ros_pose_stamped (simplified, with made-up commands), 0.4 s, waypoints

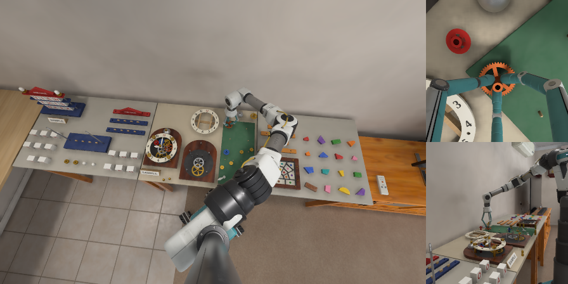R 453 -539 45, 0 0 -100, -92 40 0, 11, tips 0 -10 200, 11 6 200, -11 6 200. Base. Head -39 67. Camera 20 -49 1228, 30 -24 -92, -62 -78 0
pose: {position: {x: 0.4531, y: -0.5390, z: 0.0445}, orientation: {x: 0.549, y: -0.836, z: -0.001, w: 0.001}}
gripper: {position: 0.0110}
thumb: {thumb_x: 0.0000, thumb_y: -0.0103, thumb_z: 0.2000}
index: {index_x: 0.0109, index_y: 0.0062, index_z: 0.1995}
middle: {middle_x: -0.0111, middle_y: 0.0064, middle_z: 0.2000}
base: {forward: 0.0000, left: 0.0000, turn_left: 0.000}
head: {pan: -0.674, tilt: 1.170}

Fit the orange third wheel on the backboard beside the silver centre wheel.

pose: {position: {x: 0.4531, y: -0.5380, z: 0.0526}, orientation: {x: 0.545, y: -0.838, z: -0.001, w: 0.001}}
gripper: {position: 0.0000}
thumb: {thumb_x: 0.0000, thumb_y: 0.0006, thumb_z: 0.1964}
index: {index_x: -0.0006, index_y: -0.0008, index_z: 0.1952}
middle: {middle_x: 0.0019, middle_y: -0.0014, middle_z: 0.1950}
